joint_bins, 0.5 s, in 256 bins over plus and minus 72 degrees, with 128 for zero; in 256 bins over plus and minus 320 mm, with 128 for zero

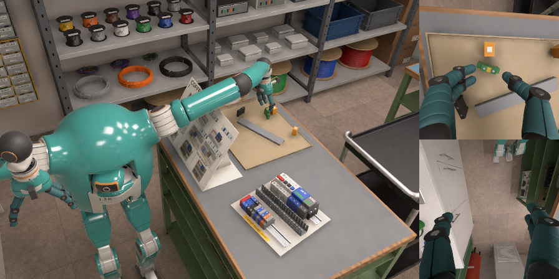R joints 140 78 -73 99 128 -116 -28, 377 -225 385, 0 0 -100, 0 100 0, 126, tips 0 -75 146, 12 74 147, -12 74 147. L joints 135 106 96 59 69 68 -137, -92 822 79, 5 19 -98, 100 -2 5, 46, tips 0 32 145, 12 -31 147, -12 -31 146. Torso joints 438. Base. Camera 1123 -130 1215, -66 35 -67, 45 89 2

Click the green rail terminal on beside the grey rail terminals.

128 128 128 128 128 128 128 255 128 128 128 128 128 128 128 128 128 131 130 133 129 124 121 128 73 128 125 128 128 132 128 128 131 128 128 128 128 128
